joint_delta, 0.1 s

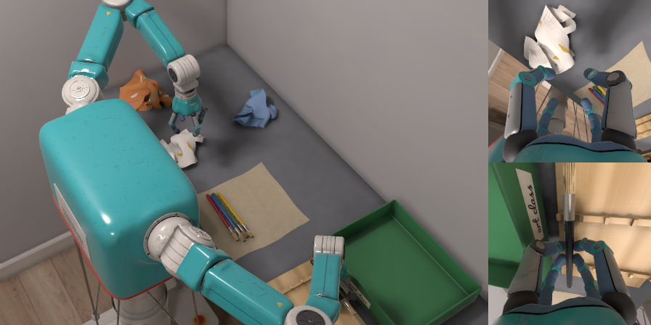R joints 45 91 -58 123 -105 63 95, 390 -405 53, 20 2 -98, -68 73 -12, 17, tips 0 -15 122, 15 0 122, 0 15 122, -15 0 122. L joints 105 69 -91 137 -78 72 86, 316 197 172, 1 -1 -100, 100 -1 1, 59, tips 0 37 123, 36 0 123, 0 -36 123, -36 0 123. Torso joints 377. Base. Camera -270 -937 1484, 37 53 -76, 83 -55 2

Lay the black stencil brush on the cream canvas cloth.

R503494501505496508510485t500506497i490500495m500490495r510500495 L500500500500500500500501t500500500i501500500m500499500r499500500 B500500500
